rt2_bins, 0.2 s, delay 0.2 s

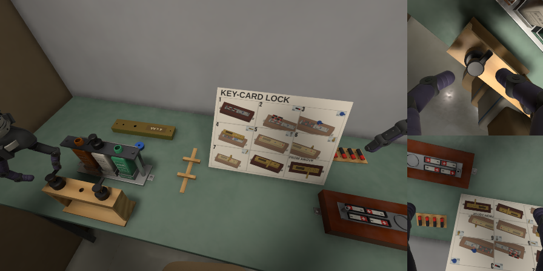R 310 -356 374, 0 0 -100, 0 100 0, 126, tips 0 -74 146, 0 74 147. L 320 429 209, 1 0 -100, 57 -82 1, 45, tips 0 31 146, 0 -30 146. Base. Head 3 49. Camera 94 5 633, 66 3 -75, 5 -100 0

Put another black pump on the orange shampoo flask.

0 128 128 128 128 128 128 0 128 128 128 128 128 128 128 128 111 129 129 129 165 128 128 128 128 128 128 128 128 128 128 128
